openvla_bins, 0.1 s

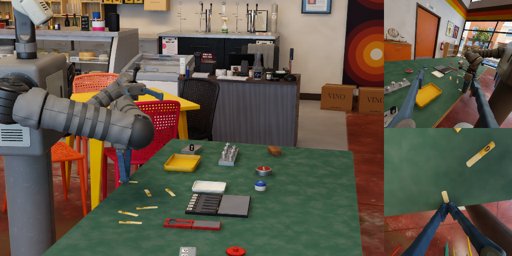R -237 177 1968, -1 97 24, -23 23 -95, 0. L -188 -123 2220, 42 29 -86, -90 5 -42, 124. Camera 659, 0 -97 -24

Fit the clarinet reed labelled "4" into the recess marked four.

128 128 128 128 129 127 0 128 128 128 128 128 128 255
